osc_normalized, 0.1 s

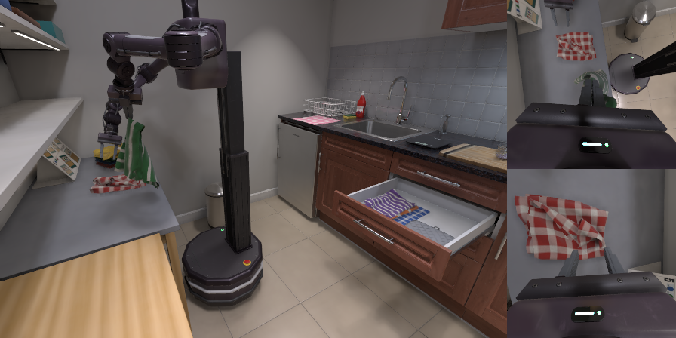R 509 -261 922, 32 34 -89, 95 -4 32, 49. L 384 86 1181, 1 -49 -87, -96 23 -14, 2. Base. Camera 445 1198 1356, -46 -80 -39, -86 50 -2

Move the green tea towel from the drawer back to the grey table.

[-0.012, 0.019, 0.013, 0.022, 0.004, 0.007, 0.12, 0.004, 0.013, 0.001, 0.010, -0.024, -0.043, 0.92, 0.000, 0.000, 0.000]
